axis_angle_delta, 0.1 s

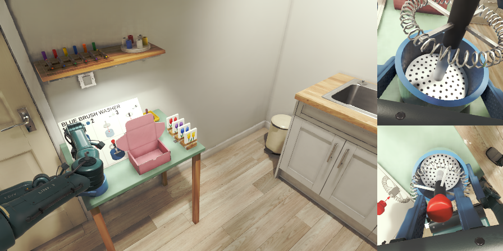R 462 97 144, 0 0 -100, -66 -76 0, 38. L 452 103 38, 77 -46 -45, -51 -86 0, 108. Base. Camera 154 -716 900, 64 50 -58, 61 -79 -1

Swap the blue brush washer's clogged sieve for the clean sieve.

right position: 0.0 0.0 -0.1; rotation: 0.00 0.00 1.00 31.5
left position: 0.0 0.0 0.0; rotation: -0.11 0.98 0.16 0.2; gripper: 9.8
base: 0.0 0.0 0.0
